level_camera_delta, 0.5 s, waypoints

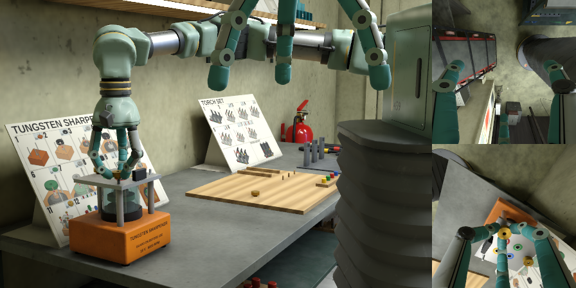R -194 210 966, 0 100 0, -87 0 50, 18, tips 0 -16 145, 13 11 145, -17 5 145. L 74 11 488, 0 100 0, 2 0 100, 142, tips 0 82 147, 71 -41 147, -71 -41 147. Base. Camera 397, 0 16 99, 100 0 0

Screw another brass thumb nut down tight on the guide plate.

R500493501500500500485t502510495i485489491m515495493 L499500500
